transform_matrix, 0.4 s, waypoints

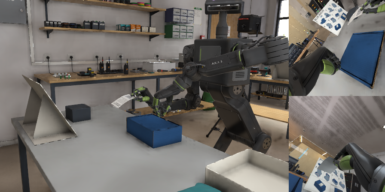R 488 -133 945, 99 11 -8, 8 1 100, 0, tips 15 43 123, 16 55 125, 7 45 64, -10 42 57, -22 41 52. L 484 155 924, 6 -7 -100, -81 58 -9, 0, tips 15 -42 123, 21 -53 125, 4 -50 125, -12 -51 121, -28 -53 109. Base. Camera 1013 1016 1202, -45 -87 -20, -89 46 1
right matrix: -0.106 0.084 0.991 0.488 0.994 0.008 0.105 -0.133 0.001 0.996 -0.084 0.945; gripper: 0.000; thumb: 0.015 0.043 0.123; index: 0.016 0.055 0.125; middle: 0.007 0.045 0.064; ring: -0.010 0.042 0.057; little: -0.022 0.041 0.052
left matrix: -0.579 -0.813 0.061 0.484 -0.815 0.575 -0.067 0.155 0.020 -0.089 -0.996 0.924; gripper: 0.000; thumb: 0.015 -0.042 0.123; index: 0.021 -0.053 0.125; middle: 0.004 -0.050 0.125; ring: -0.012 -0.051 0.121; little: -0.028 -0.053 0.109
base: 0.000 0.000 0.000

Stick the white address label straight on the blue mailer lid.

right matrix: -0.065 -0.034 0.997 0.425 0.998 -0.008 0.065 0.016 0.006 0.999 0.034 0.942; thumb: 0.016 0.048 0.122; index: 0.017 0.051 0.123; ring: -0.011 0.042 0.058; little: -0.021 0.041 0.052
left matrix: -0.579 -0.813 0.061 0.484 -0.815 0.575 -0.068 0.155 0.020 -0.089 -0.996 0.924; thumb: 0.015 -0.044 0.123; index: 0.021 -0.051 0.125; middle: 0.004 -0.049 0.124
